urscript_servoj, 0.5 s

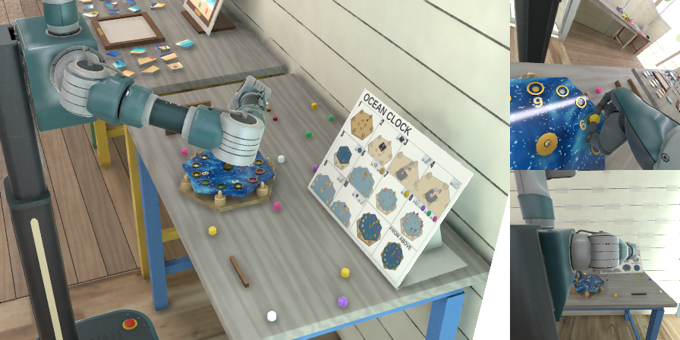R joints 74 37 -92 101 110 -66 -74, 410 -3 45, 2 0 -100, -63 78 -1, 6, tips 18 32 106, 18 60 108, 7 45 63, -10 43 56, -22 42 51. Torso joints 739. Base. Camera -108 -1538 1049, 32 77 -55, 93 -38 0
servoj([1.2905, 0.6376, -1.6128, 1.7556, 1.9177, -1.1597, -1.2920])
rq_move(239)
set_thumb([0.018, 0.032, 0.106])
set_index([0.018, 0.060, 0.108])
set_middle([0.007, 0.045, 0.063])
set_ring([-0.010, 0.043, 0.056])
set_little([-0.022, 0.042, 0.051])
set_torso([0.739])
set_base([0.000, 0.000, 0.0000])

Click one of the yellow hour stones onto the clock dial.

servoj([1.2683, 0.6371, -1.6161, 1.7334, 1.9092, -1.1548, -1.3176])
rq_move(255)
set_thumb([0.018, 0.036, 0.104])
set_index([0.020, 0.052, 0.105])
set_little([-0.021, 0.042, 0.051])
set_base([0.000, 0.000, -0.0002])
